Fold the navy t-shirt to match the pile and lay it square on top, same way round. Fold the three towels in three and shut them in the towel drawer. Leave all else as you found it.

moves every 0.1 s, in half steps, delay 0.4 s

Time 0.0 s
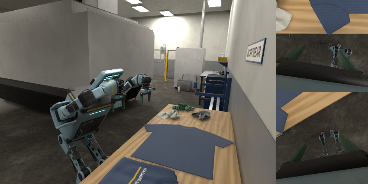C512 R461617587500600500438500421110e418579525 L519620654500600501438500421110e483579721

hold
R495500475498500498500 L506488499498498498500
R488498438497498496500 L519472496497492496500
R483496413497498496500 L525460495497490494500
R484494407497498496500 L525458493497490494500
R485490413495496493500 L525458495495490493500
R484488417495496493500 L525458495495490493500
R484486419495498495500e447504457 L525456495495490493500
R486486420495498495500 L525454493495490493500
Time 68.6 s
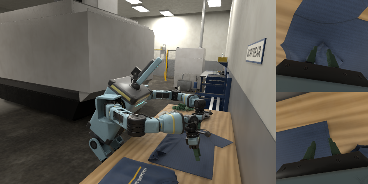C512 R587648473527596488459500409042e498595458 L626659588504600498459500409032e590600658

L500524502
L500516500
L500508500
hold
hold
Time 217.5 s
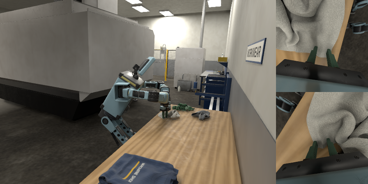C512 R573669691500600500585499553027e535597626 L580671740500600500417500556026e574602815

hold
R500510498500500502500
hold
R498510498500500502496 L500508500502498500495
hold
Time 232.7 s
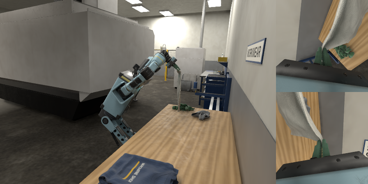C512 R599541677573566484565425487004e519546634 L612543738574566484436575513004e556546810

B500477491
B499474490
B499471489
B500469488
B500467487
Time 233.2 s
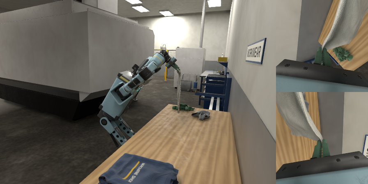C512 R596541665573566483564425485004e515546625 L610543725573566483436575515004e556546800

B499465487
B499464487
B499463486
B500462485
B500461485
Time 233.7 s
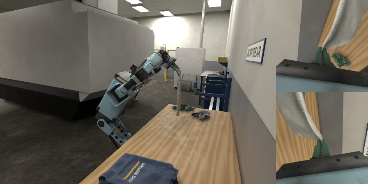C512 R589542642572566479564425482004e506546607 L605543702572566479437575518004e555546780

B499462486
B499462486
B499463486
B500464487
B500466487
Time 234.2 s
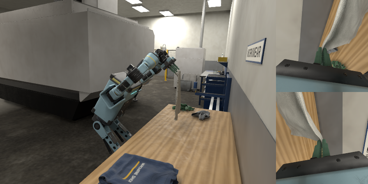C512 R578542615571566475562425479004e494546585 L598543674571566476438575521004e552546755

B499467488
B499469488
B500472489
B500475490
B500478492
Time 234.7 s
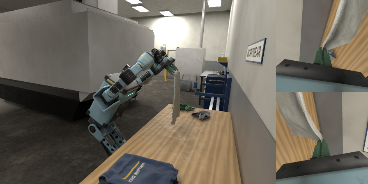C512 R567542590570566472561425476004e481546564 L590543648570566472439575524004e548546731

B500481493
B500484494
B500487495
B500491497
B500495498
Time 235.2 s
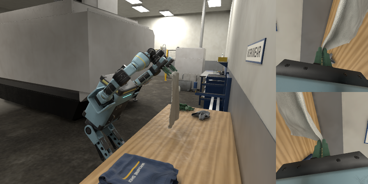C512 R558542572569566469560425474004e471546549 L583543629569566469440575527004e544546713

hold
hold
hold
hold
hold
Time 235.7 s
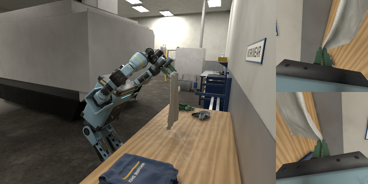C512 R554541566568566468560425473004e467546542 L580543622568566468440575527004e542546705

hold
hold
hold
hold
hold
